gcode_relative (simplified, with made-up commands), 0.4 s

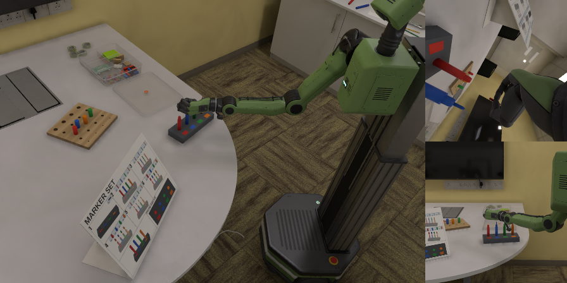R 746 -194 189, 80 -60 -5, 60 80 5, 0, tips 18 36 107, 20 51 108, 7 44 65, -10 42 57. Base. Camera 713 1115 1247, -7 -71 -70, -100 2 8

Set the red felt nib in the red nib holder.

G91 G1 X-0.8 Y-1.7 Z0.3
M100 (thumb) -1.0 -0.2 0.1
M100 (base) -2.2 0.0 0.5
